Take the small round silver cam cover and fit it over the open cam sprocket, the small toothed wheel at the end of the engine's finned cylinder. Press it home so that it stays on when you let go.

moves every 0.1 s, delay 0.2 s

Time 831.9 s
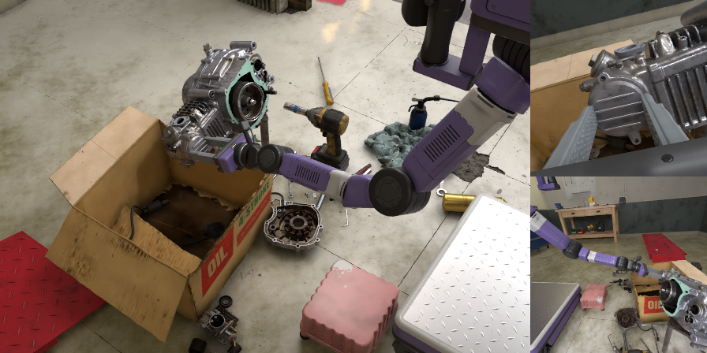C547 R444787551423533554557499582054e561739464

hold
R493503506
R492504507
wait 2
R495502504
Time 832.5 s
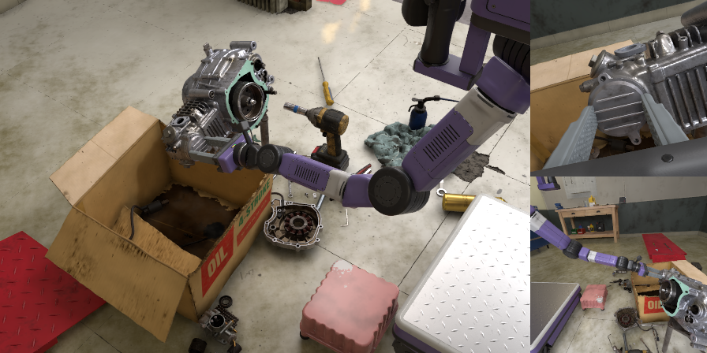C547 R443787551423533554557499582054e560739464

R498500502
R500499501
R501499500
hold
hold
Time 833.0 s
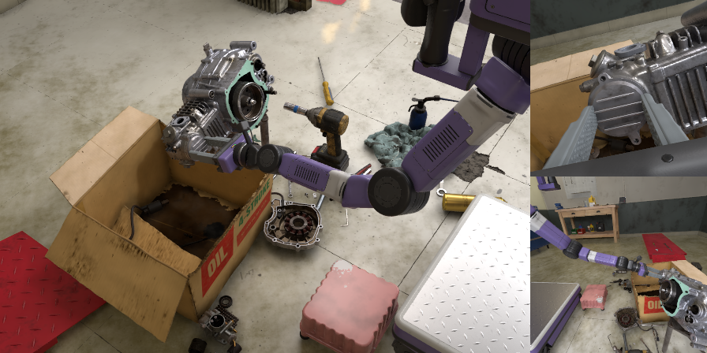C547 R443787551423533554557499582054e560739463

R501499501500500500513
hold
R501499500
hold
R500498499500500500523
R506496496
R512492491e514506487
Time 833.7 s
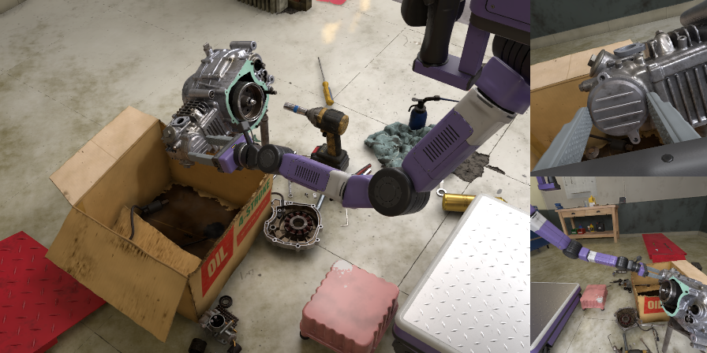C547 R444787551423533554557499582067e560739463

R521488486e521508478
R527483481
R529480479
R529480481
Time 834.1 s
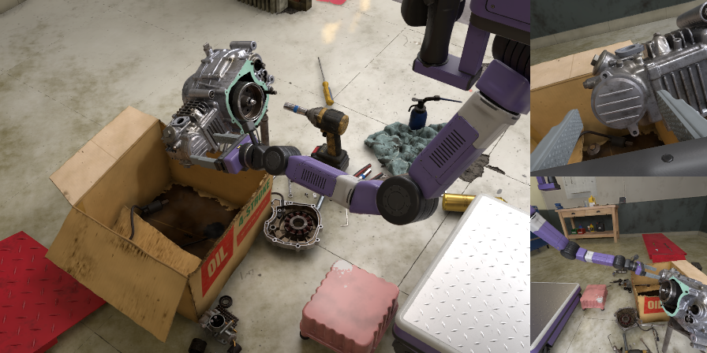C547 R449784547423533554557499582090e566741457

R524483485
R517487489
R508492494
hold
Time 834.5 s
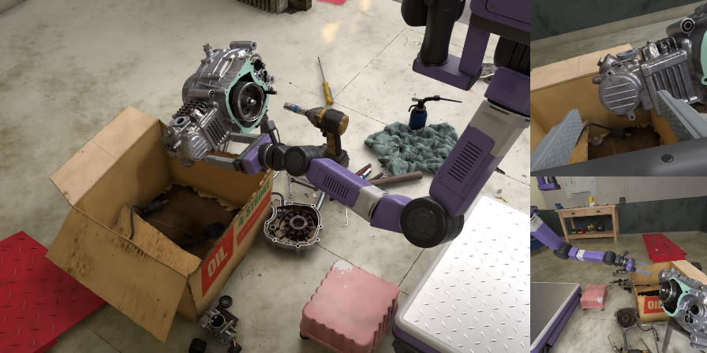C547 R461776539423533554557499582090e576743445

hold
hold
hold
hold
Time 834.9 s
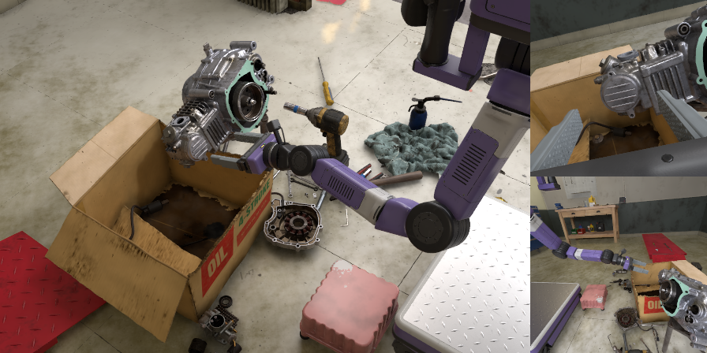C547 R463775537423533554557499582090e577742442

hold
hold
hold
hold
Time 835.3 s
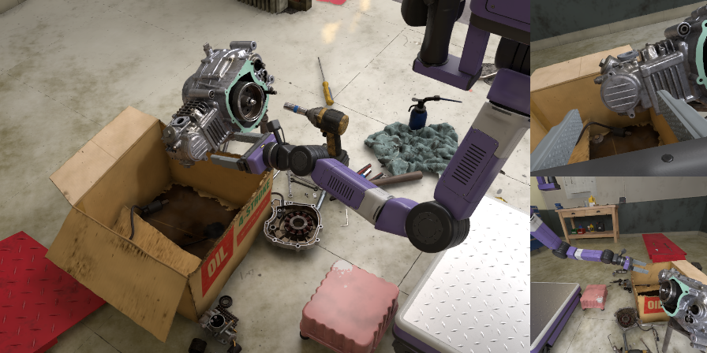C547 R463775537423533554557499582090e577742442

hold
hold
hold
hold
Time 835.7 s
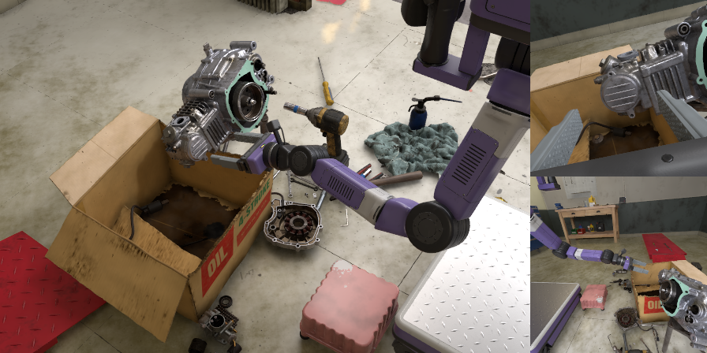C547 R463775537423533554557499582090e577742442

done
